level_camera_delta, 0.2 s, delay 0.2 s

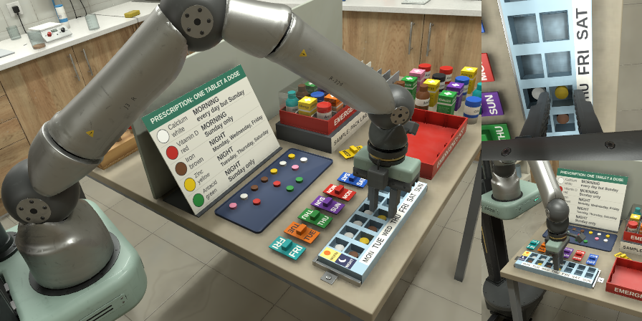R 214 551 641, 0 100 0, 76 0 -65, 28. Camera 1412, -7 53 85, 99 13 0

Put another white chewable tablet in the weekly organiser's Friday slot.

R488489525
